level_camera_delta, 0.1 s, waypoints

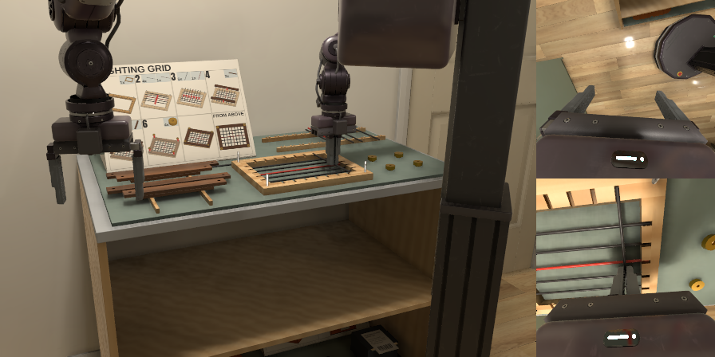R 171 424 1387, 1 100 -4, 93 0 37, 4. L -268 302 808, 0 100 0, 99 0 12, 110. Base. Camera 463, 0 32 95, 100 0 0

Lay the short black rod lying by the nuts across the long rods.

R500505500502500500515 L500500500500500501500 B500500500
